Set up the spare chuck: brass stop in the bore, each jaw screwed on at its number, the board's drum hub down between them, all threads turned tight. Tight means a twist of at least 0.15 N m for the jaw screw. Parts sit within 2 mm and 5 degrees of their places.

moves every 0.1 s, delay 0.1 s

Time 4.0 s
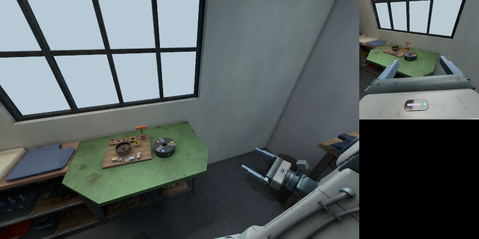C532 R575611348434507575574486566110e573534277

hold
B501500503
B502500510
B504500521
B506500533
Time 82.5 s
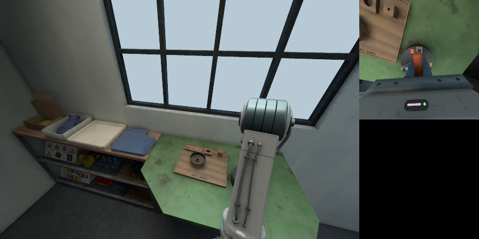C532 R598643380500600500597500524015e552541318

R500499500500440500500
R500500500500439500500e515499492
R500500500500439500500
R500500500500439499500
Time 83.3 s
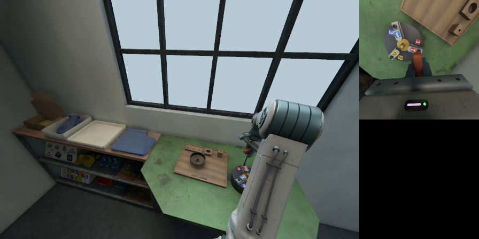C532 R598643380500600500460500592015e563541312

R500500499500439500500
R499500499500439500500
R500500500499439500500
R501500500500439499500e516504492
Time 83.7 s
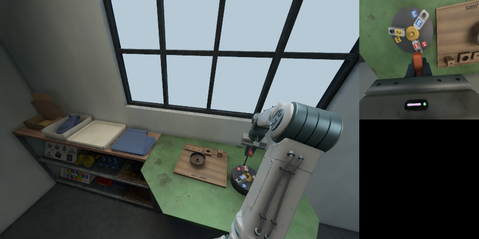C532 R598643380500600500404500528015e569542309

R500500500500439499500
R500500500500439500500
R500500500500439500500
R500500500500439500500
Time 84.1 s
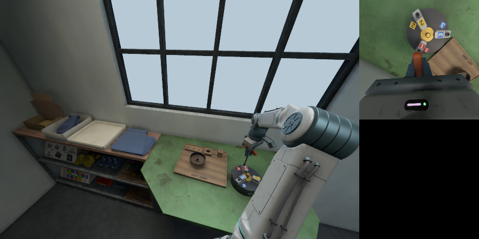C532 R598643380500600500417500444015e575543306

R500499499500439499500
R500500500500439499500e519508492
R500501500500439500500
R501500500500443500500
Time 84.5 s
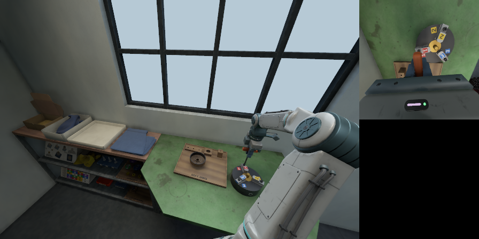C532 R598643380500600500490500400015e581546302

R500501500500464500500
R499502500500486500500
R499504500
R500504500500506500500
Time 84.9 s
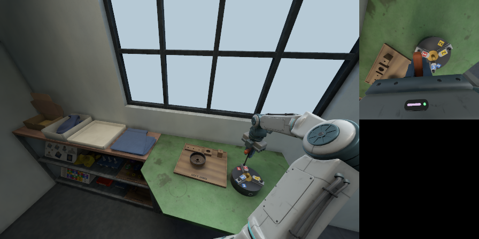C532 R598643380500600500543500410015e586548300

R500503500500526500500
R500500500500548500500
R500499500499559500500
R500499500499561500500
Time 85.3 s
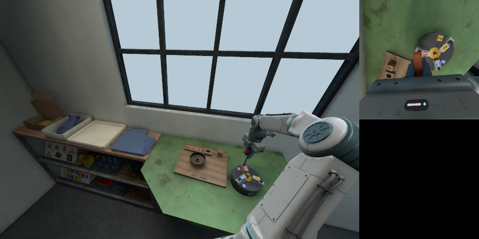C532 R598645380500600501510501400015e583547302

R500499500500562500500e485493507
R499499499500562499500
R500499500500562500500
R500499500500561500500
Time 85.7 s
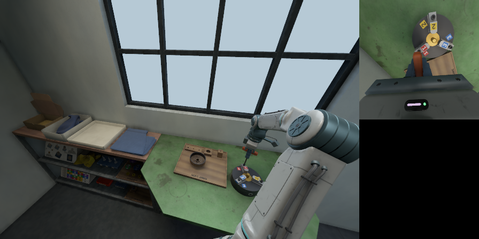C532 R598645380500600500429500429015e577544305

R500499500500561500500
R500499500500562500500
R500499500500562500500
R500499500500562500500
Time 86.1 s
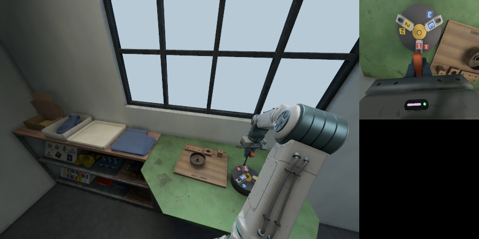C532 R598645380500600500400500510015e570543309

R500499500500561500500e489499505
R500499499500561500500
R500500499501562500500
R500500499500562500500
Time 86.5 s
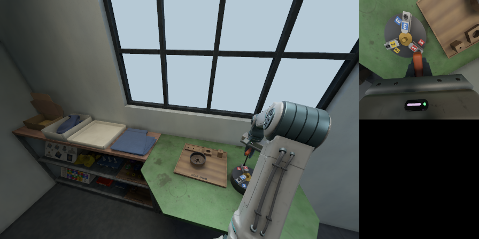C532 R598645380500600500444500583015e565542312

R500500500500562500500
R500500500500561501500
R500500499500561500500
R500500499500561500500
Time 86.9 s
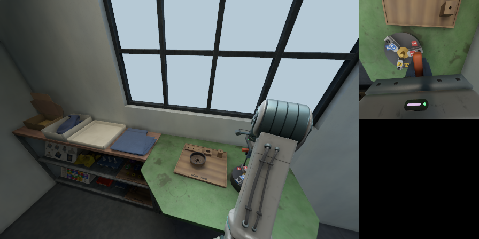C532 R598645380500600500529500596015e559542315

R499500499500562500500
R500500499500562500500e490501507
R499500499500562501500
R500500499500557501500
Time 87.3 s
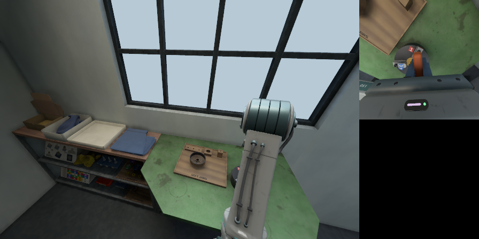C532 R598645380501600500592499538015e553542318

R499500500500537500500
R499500500499515500500
hold
hold
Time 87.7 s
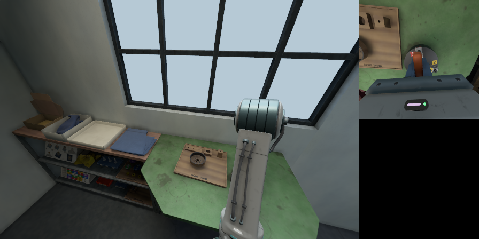C532 R598645380501600500599499484015e550543320

R500496499500495500500
R499493499500488500500
R500493499499470500500
R501497500499452500500
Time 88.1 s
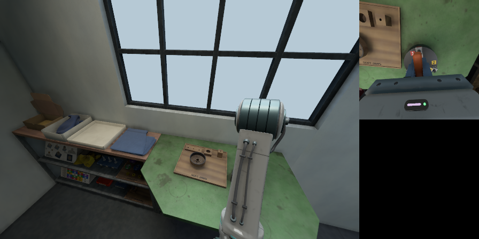C532 R598644380500600500600500491015e550542319

R501500501500442500500
R500500500500439500500
R500499500500439500500
R500500500500439500500e515499491
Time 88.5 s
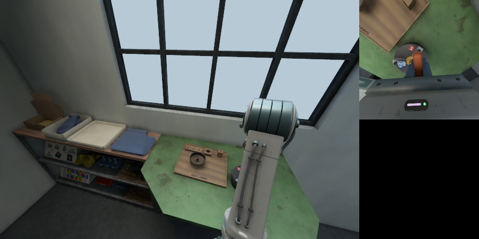C532 R598643380500600500578500562015e554541317

R500500500500439500500
R500500500500439500500
R499499500500439500500
R500500500500439500500
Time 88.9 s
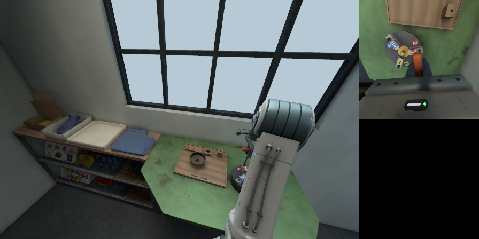C532 R598643380500600500502500600015e560541313

R500500500500439500500
R500500500500439499500e515502492
R500500500500439499500
R500500500500439500500
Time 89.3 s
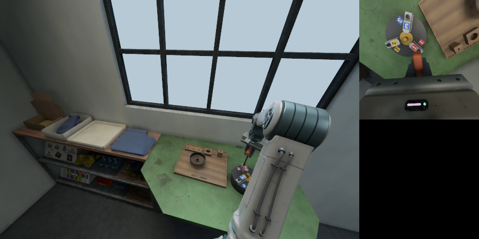C532 R598643380500600500425500566015e565541310

R500500500499439500500
R500500500499439499500
R500500499500439499500
R500500500500439500500e517504491
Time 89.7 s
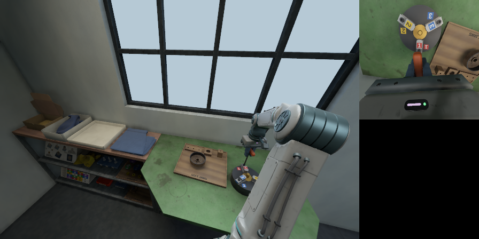C532 R598643380500600500401500484015e571542308

R500500500500439500500
R501500500500440500500
R500500500500440500500
R500500500500439500500
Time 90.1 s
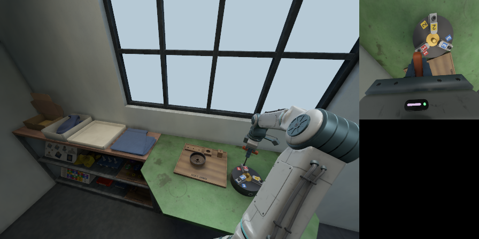C532 R598643380500600500449500414015e577544304

R500500500500439500500e519509492
R500500500500443500500
R500501500500463499500
R500503500
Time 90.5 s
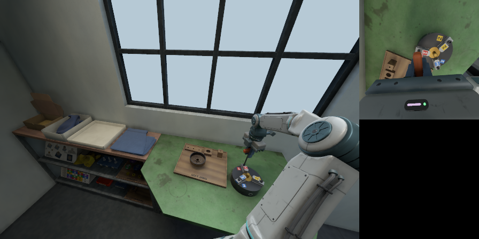C532 R598643380500600500531500405015e585548301

R499504500
R500504500500506500500
R500502500500526501500
R500501500500547500500
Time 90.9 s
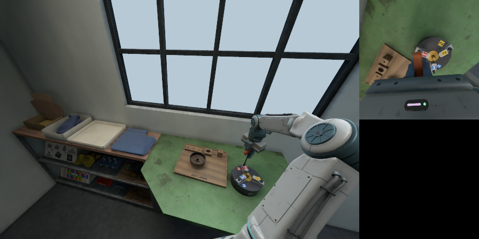C532 R598645380500600500540500409015e586548301

R500499499500559500500
R500499500500561500500
R500499500500562500500
R500499500499562500500e485495508
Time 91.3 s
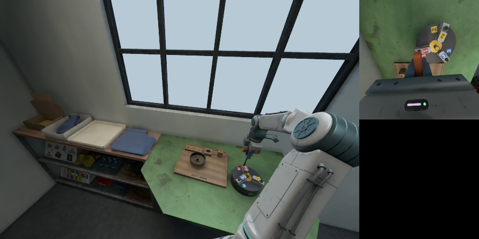C532 R598645380500600501467501406015e579545304

R500499500500562500500
R500499499500561500500
R500499499500561500500
R500499500500562500500
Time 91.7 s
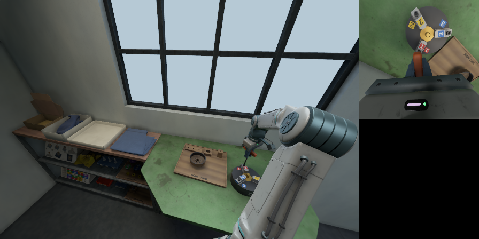C532 R598645380500600501406500466015e572543307

R500500500500562500500
R500500500500562500500
R500500500500561500500e489499506
R500500499500561500500
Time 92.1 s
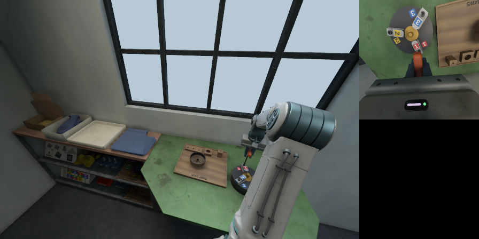C532 R598645380500600500414500552015e566542311

R500500499500562501500
R500500499500562501500
R500500499500561500500
R499500499500561500500
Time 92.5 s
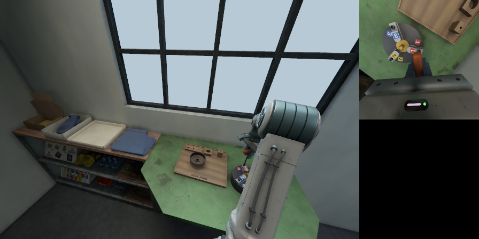C532 R598645380500600501485499599015e561542313

R500500499500562500500
R500500499499562501500
R500500499499562501500e490502508
R499500499500561500500
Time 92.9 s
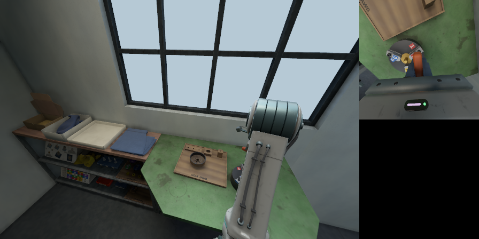C532 R598645380500600501567500574015e555542317

R499500499500561500500
R499499499500558501500
R500499499499537501500
R500499499499515500500
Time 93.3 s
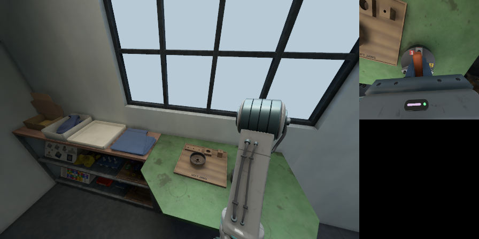C532 R598645380500600501600500497015e550542320

hold
hold
R500496499499495500500
R499493499499488500500
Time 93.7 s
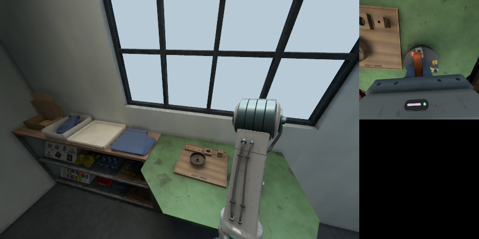C532 R598645380500600501599500483015e549543321

R499494499499470500500
R500497500500451500500
R501499501500441500500
R501500500500439500500
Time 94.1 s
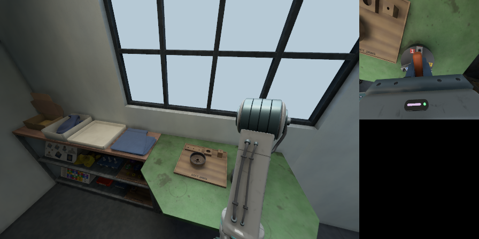C532 R598643380500600500597500524015e551542319

R500500500500439500500e516498491
R500500500500439500500
R500499500500440500500
R500500501500440500500
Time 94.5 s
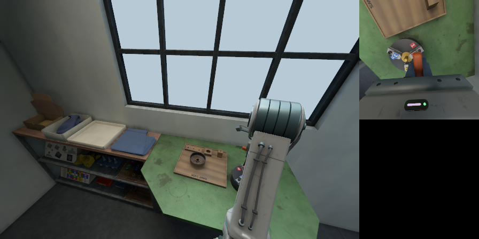C532 R598643380500600500544500590015e557541315

R500500501500439500500
R500500500500439500500
R500499500500439499500
R500500500500439499500e515502492
